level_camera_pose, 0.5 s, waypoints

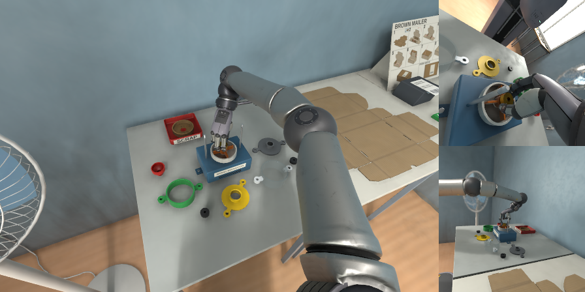R 13 482 443, 0 100 0, -36 1 -93, 19, tips 13 23 104, 20 55 106, 5 55 106, -8 34 53. Base. Head -22 48. Camera 581, 0 74 67, 100 0 0
R503620361500600500464501407019t500500500i500500500m500500500r500500500 B500500500 E500500

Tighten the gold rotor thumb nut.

R503620361501600501401501490004t502519494i498489496m500489496r500500497 E501500
